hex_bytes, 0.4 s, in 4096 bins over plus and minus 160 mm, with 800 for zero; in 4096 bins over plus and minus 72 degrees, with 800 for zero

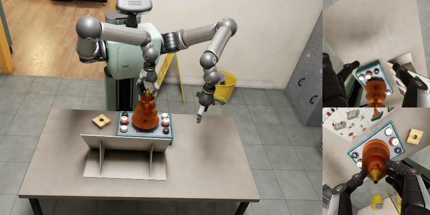R 15 940 1219, 0 100 1, -89 0 45, 43, tips 0 -31 145, 23 29 147, 0 30 147, -23 30 147. L 304 963 1096, 0 100 0, -46 0 -89, 80, tips 0 50 145, 23 -103 129, 0 -48 146, -23 -103 129. Base. Camera 1245, 6 65 76, 100 -9 0

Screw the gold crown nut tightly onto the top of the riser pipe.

8147FC8077F1801313A8B8008008008008008008008008008008008008008008008008008005E7800800800800800800800800800800800800800800800
